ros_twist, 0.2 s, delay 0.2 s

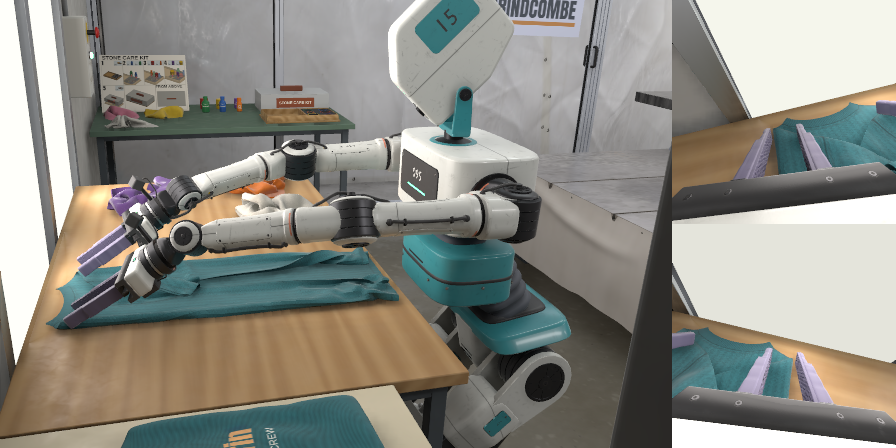R 854 -112 36, 83 10 -54, 13 -99 1, 43. L 853 100 27, 82 -11 -56, -13 -99 1, 46. Base. Camera 688 1273 606, -26 -91 -34, -96 26 3

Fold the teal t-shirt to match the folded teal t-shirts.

right_twist: {linear: {x: 0.000, y: 0.001, z: -0.007}, angular: {x: 0.00, y: 0.00, z: 0.00}}
right_gripper: {position: 0.043}
left_twist: {linear: {x: 0.003, y: -0.001, z: -0.005}, angular: {x: 0.00, y: 0.00, z: 0.00}}
left_gripper: {position: 0.046}
cmd_vel: {linear: {x: 0.000, y: 0.000}, angular: {z: 0.00}}
